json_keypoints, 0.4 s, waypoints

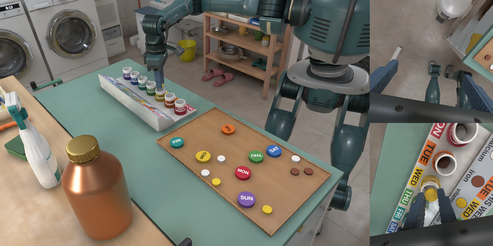R 304 -536 83, 0 -1 -100, 95 30 0, 22. L 446 242 235, 0 0 -100, 0 -100 0, 110. Base. Camera 1046 -31 596, -69 -38 -62, -45 89 -5
{"right": {"points": [303.4, -535.0, 203.4, 283.6, -542.5, 83.4, 323.5, -529.9, 83.3]}, "left": {"points": [446.0, 242.4, 354.7, 446.0, 177.3, 234.7, 445.8, 307.3, 234.6]}, "base": [0.0, 0.0, 0.000]}

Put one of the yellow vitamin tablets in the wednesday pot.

{"right": {"points": [302.3, -540.3, 193.5, 282.8, -547.6, 73.6, 321.5, -535.5, 73.4]}, "left": {"points": [446.0, 242.5, 354.7, 446.0, 177.4, 234.7, 445.8, 307.4, 234.6]}, "base": [-0.5, 0.0, 0.000]}
